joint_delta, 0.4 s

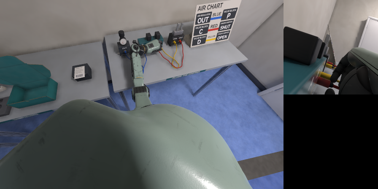R joints -42 39 66 -70 -74 89, 772 345 885, 65 -10 -75, 58 -57 58, 6, tips 22 38 129, 24 75 131, 8 53 89, -13 48 79. Torso joints 509. Base. Camera 81 35 1468, 36 25 -90, 57 -82 0

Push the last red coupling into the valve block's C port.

R490480599520461427509t500494500i499505500m500500500r500500500 B500500500
